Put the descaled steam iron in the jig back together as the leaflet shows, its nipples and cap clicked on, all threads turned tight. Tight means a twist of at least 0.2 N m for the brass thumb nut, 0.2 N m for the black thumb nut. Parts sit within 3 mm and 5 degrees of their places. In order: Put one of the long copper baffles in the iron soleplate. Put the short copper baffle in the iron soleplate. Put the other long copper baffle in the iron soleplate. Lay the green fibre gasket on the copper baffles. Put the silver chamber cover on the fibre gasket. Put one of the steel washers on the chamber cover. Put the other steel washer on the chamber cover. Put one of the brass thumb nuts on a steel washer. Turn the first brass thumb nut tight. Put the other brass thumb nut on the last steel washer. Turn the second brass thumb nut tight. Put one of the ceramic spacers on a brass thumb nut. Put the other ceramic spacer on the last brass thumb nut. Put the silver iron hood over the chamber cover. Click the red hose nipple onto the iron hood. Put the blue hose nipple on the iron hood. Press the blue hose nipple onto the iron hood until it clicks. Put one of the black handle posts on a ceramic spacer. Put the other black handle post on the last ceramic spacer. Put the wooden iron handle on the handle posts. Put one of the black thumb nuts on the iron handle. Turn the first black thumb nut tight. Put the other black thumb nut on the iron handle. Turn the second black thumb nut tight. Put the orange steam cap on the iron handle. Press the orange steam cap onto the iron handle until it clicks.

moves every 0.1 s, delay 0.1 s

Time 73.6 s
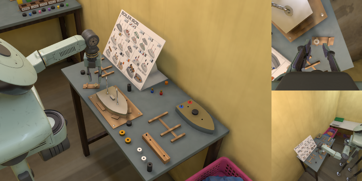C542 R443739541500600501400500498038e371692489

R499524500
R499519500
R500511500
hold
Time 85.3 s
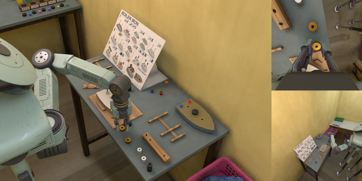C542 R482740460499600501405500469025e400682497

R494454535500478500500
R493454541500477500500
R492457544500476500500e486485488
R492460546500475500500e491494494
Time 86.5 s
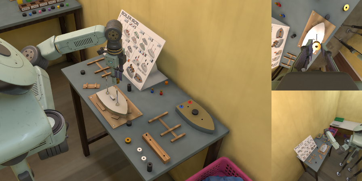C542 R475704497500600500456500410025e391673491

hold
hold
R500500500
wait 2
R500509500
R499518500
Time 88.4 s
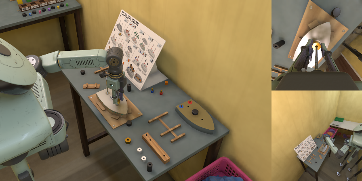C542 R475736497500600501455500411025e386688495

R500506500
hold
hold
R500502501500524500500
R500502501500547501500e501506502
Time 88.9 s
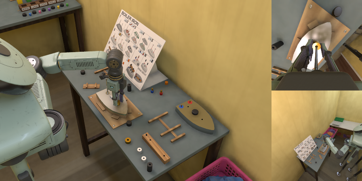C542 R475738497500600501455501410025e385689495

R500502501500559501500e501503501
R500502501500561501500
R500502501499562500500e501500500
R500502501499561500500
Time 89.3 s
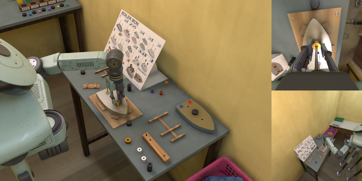C542 R475738497500600501407500463025e386692496

R500502501500560500500e500500500
R500502501500562501500e501498500
R500502500500561501500
R500502500500562501500e501499500
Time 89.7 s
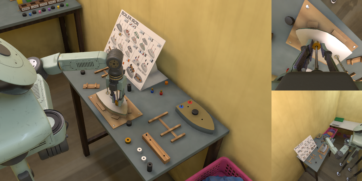C542 R475738497500600500417500555025e386692496

R500501500500562500500e500501500
R500501500500561500500e500501500
R500501500500561501500e500499500
R500501500500562501500
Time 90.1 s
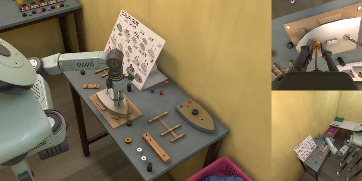C542 R475738497500600500477500597025e386692496

R500501500500560501500e500499500
R500501500500561500500e499498499
R500501500500561500500e500501500
R500501500500561501500e499500500
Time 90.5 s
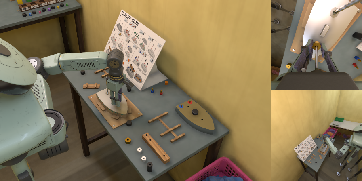C542 R475738497500600501558500581025e386691496

R500501500500560501500e499500500
R499501500500561501500e499497499
R499501500499561501500e499500500
R499501500500561501500
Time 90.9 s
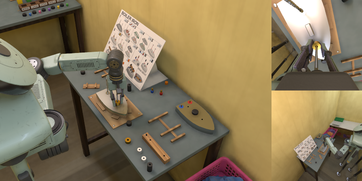C542 R475738497500600501600500509025e386692496

R499501500500560501500e500500500
R499501501500560501500e498498499
R499501501500561501500
R500501501500556501500
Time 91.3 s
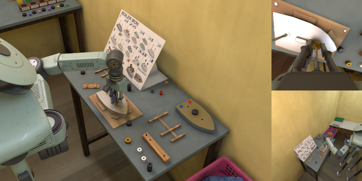C542 R475739497500600501571501430025e386692496

R500501501500538501500
R500501501500515500500
hold
hold
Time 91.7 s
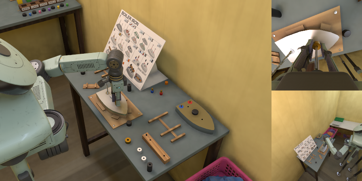C542 R475739497500600500525501403025e387696497

R500501500500499500506
hold
hold
hold
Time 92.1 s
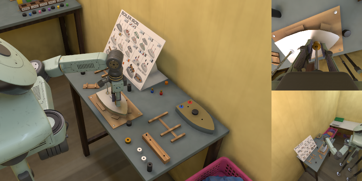C542 R475739497500600500525500403031e387697497

R500499500500499500500
R500496501500494500500
R501493501500486500500
R501494500500469500500
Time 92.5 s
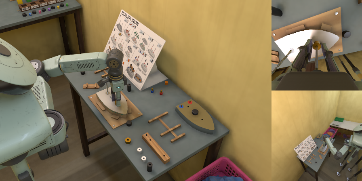C542 R475737497500600500534500406031e387695497

R500498500500452500500
R499500501500443500500
R500500500500442500500e497478493
R501500500500442500500
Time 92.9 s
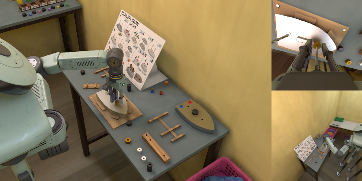C542 R475737497499600500589501454031e386688495

R500500500501442499500
R500500501501441499500
R500499500500442499500e499492496
R500500500500441500500e500495498
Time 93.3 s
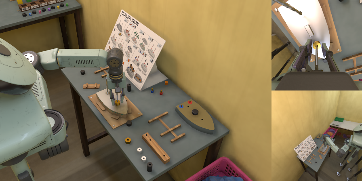C542 R475737497500600501597500524031e385681492

R500501500500442500500e501504502
R500500500500442500500
R500500500500442499500e499501500
R499499501500441499500e499499499
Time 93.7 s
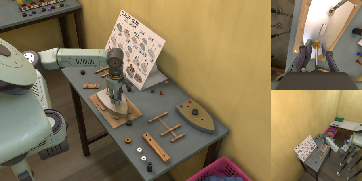C542 R475737497499600500548500588031e386680492

R500500500500443499500e499504501
R500500500500441500500e500500500
R500500499500441500500e501502501
R500500500500441500500e500500500
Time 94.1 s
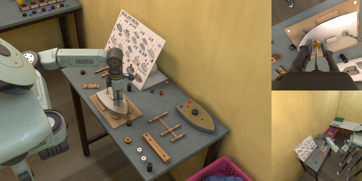C542 R475737497500600500459500591031e385681492

R500500500500441500500e500497499
R499500500500442500500e500498499
R499500500501441500500e500498499
R500501500501441500500e500503501
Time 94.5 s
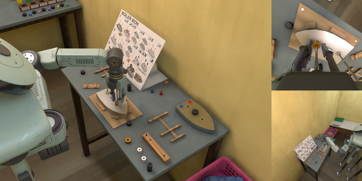C542 R475737497500600500409500541031e385680492

R501500500500441500500e500499500
R501500500500442499500e500503501
R500500500500441500500e499495498
R500500499500442500500e500502501
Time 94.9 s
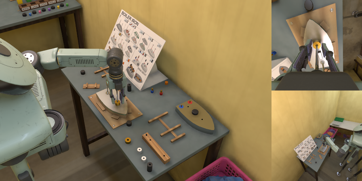C542 R475737497500600500413500450031e385680492

R500500500500445500500e500499500
R500503500500459499500
R499505500500474500500
R500504499500489500500
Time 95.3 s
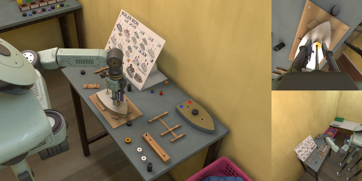C542 R475738497500600500454500411031e385679492

hold
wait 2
R500500500500500500492
hold
hold
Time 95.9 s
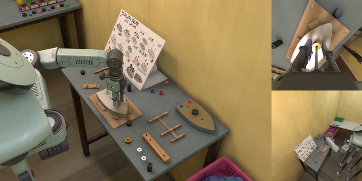C542 R475738497500600500459500409031e385679491

hold
R500500501500513500500
R500500501500536500497
R500500501500554500497
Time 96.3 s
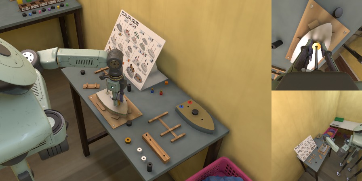C542 R475738497500600500448500414025e385681492

R500500501500560500500e502524509
R500500501500561500500
R500500500500561500500
R500500500500562500500
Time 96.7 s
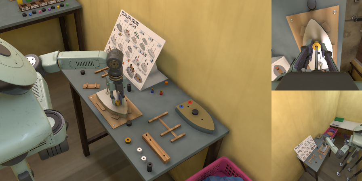C542 R475738497500600500404500470025e385688495

R500500500500560500500e501503501
R500500500500560501500
R500500500500561501500e500495499
R500500500499561501500e500499500
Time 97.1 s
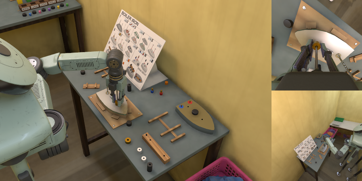C542 R475738497500600501416499554025e386691496

R500500500500560500500e500501500
R500500500500560500500e500501500
R500500500500561501500
R500500500500561501500e501498500
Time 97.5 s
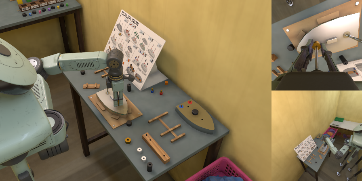C542 R475738497500600501486499599025e386691496

R500500500499561501500e500499500
R499500500499560500500e500502500
R499500500500560501500e498498499
R499500500500561501500
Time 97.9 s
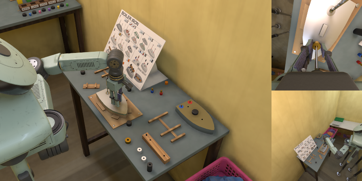C542 R475739497500600500566500575025e386692496

R499500500500561501500e500499500
R500500500499561500500e500500500
R500500500500560501500e499496499
R500500500500561501500e500496499
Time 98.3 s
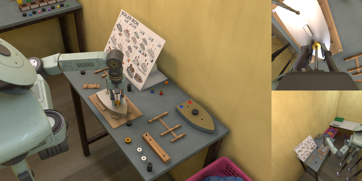C542 R475739497500600500600500499025e386692496

R500500500500561501500
R500500501500561500500
R500500501500562500500
R500500501500547500500
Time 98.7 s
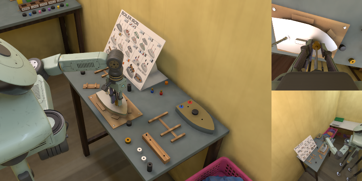C542 R475739497500600500564500423025e386694497

R500500500500524500500
R501500500500507500500
hold
hold
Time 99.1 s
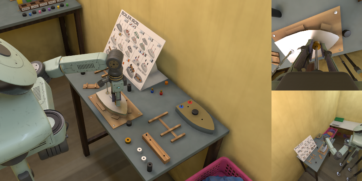C542 R475739497500600500526500403025e387698498

R500500501500500500506
hold
hold
hold
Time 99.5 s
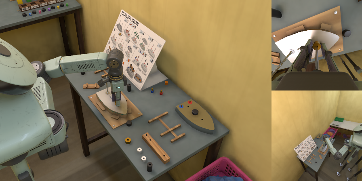C542 R475739497500600500525500403030e387698498

R500498499500496500500e500494499
R501495499500491500500
R500494500501478500500
R500497500500460500500e495470491
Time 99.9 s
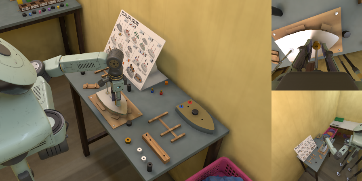C542 R475738497499600500531500405031e387696497

R500499500500446500500e494462488
R500499500500442499500e496473490
R500499500501441499500
R500500501500442500500
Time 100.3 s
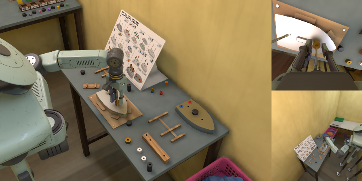C542 R475737497500600501589501454031e385683493

R500500500500442500500e499484494
R500500500500441499500e499493497
R500500500500441499500e499504501
R500500501500441499500e500503501
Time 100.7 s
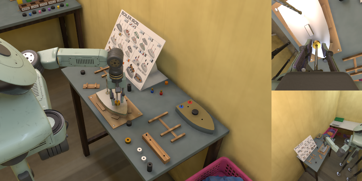C542 R475737497500600500594500534031e385680492

R500500500500442500500e500505502
R500500500500442500500
R500500500500442500500e500500500
R499500500501442500500e500498499
